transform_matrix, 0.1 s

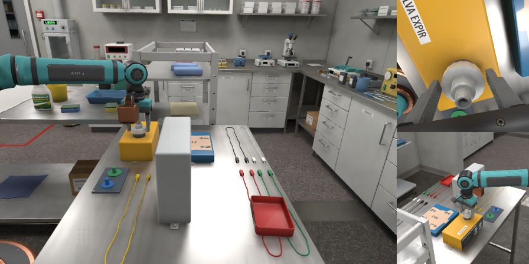R 717 202 998, 1 -1 -100, 98 -22 1, 67. Base. Camera 789 -829 1398, 15 91 -38, 99 -16 2
matrix: 0.217 0.976 0.005 0.717 0.976 -0.217 -0.006 0.202 -0.004 0.006 -1.000 0.998; gripper: 0.067
base: 0.000 0.000 0.000

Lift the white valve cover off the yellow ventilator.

matrix: 0.217 0.976 0.004 0.717 0.976 -0.217 -0.006 0.202 -0.005 0.006 -1.000 0.998; gripper: 0.047
